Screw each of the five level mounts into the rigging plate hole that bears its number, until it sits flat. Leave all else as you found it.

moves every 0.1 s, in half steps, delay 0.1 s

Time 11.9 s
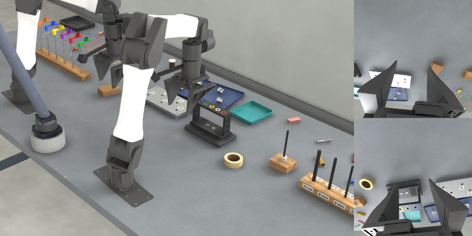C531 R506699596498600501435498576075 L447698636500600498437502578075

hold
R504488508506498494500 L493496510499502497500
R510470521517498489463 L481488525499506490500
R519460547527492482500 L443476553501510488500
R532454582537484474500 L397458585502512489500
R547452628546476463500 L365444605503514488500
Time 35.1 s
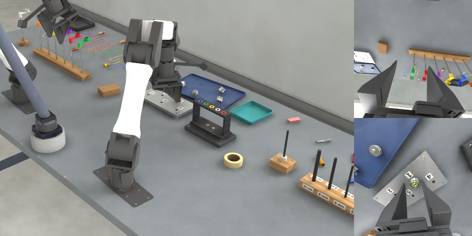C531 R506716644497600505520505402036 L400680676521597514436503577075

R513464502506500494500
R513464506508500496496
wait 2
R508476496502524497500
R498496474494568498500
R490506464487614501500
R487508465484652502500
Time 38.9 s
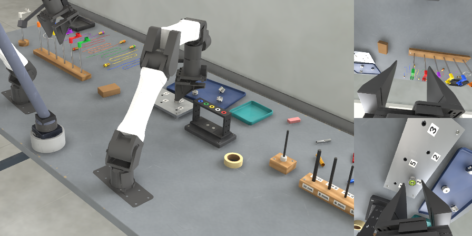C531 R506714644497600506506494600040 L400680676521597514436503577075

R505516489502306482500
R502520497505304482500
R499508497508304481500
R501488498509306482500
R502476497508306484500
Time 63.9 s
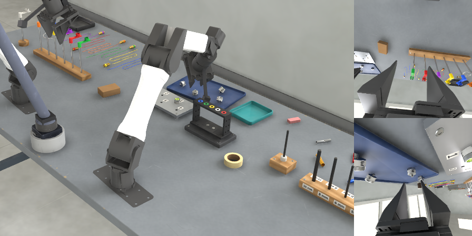C531 R522711664478565573405501470037 L400680676521597514436503577075

R507530500500502500500
R512532501501508498500
R511542498500510500500
R509550494500512500500
R509546494
R509542494500510500500
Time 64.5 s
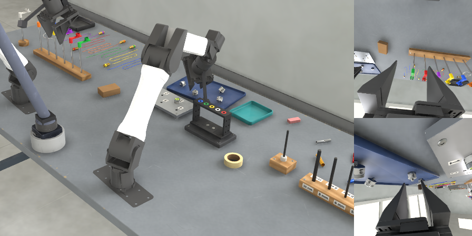C531 R522714664479565573404501471037 L400680676521597514436503577075

R508532496
R509522497501508498500
hold
R507518493
hold
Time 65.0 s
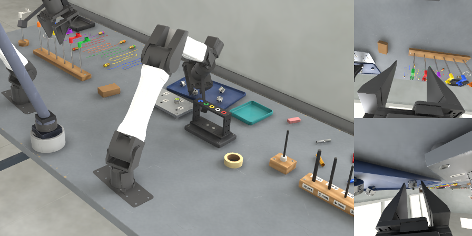C531 R522718664480563575404501473037 L400680676521597514436503577075

hold
R503520488493504500479
hold
hold
hold
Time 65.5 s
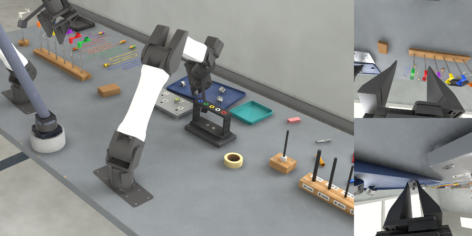C531 R522718664481563575404502474019 L400680676521597514436503577075

R503514488
R507486493499504497496
R509458497504504493500
R510440499505502489500
R508426498504500483500
R501422484490498472500
R491428467472496459500
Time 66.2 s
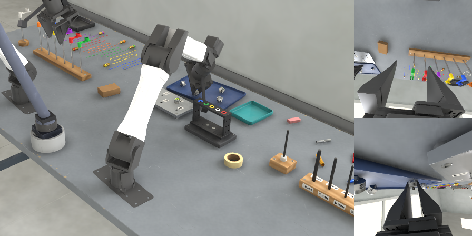C531 R522717664481564575404503474019 L400680676521597514436503577075

R473458451446486447500
R451492436423476439500
R436504426410464430500
R435508418401456422500
R440516417398450415500
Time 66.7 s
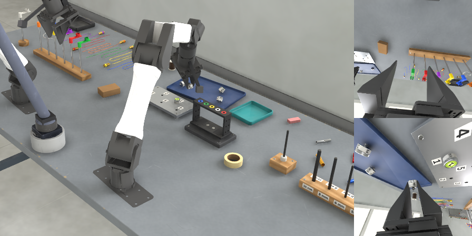C531 R514710661497584554411522461019 L400680676521597514436503577075

R446522416394444410500
R450512421396436404500
R455500431400430402500
R455496438404424402500
R456502444411424407500
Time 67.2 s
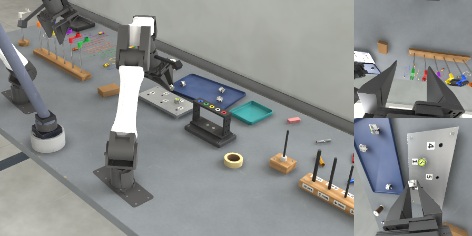C531 R497712653531594514446529421019 L400680676521597514436503577075

R460516452422434422500
R471530457436448441500
R487540465450468459500
R501538474465482474500
hold
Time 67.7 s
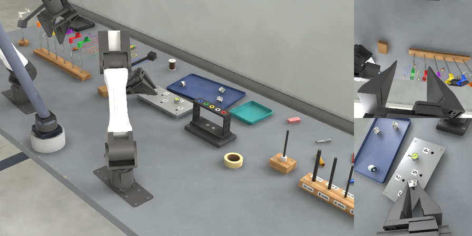C531 R487715647560580498484510402019 L400680676521597514436503577075

hold
hold
R509514487
R508516488487496494500
R506528494489494495500
R506538502493492496500
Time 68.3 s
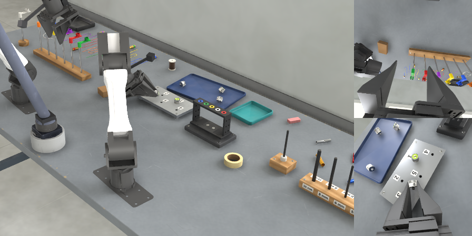C531 R488716647563578497486508401019 L400680676521597514436503577075

R505542503
R505538503495494497500
R505530503
hold
R506526499
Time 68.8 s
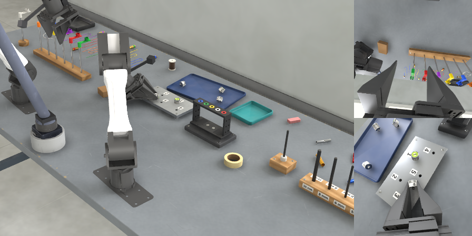C531 R488719647563578497488507401019 L400680676521597514436503577075

R506524499493496496510
R506524499495496497505
R504524498495496497511
hold
R504524498495498497500
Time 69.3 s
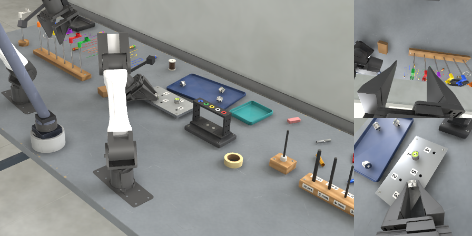C531 R488719647564577498489507401035 L400680676521597514436503577075

hold
R501520491493500503500
R490506493494500523500
R478490497495500550500
R466480501500500579500
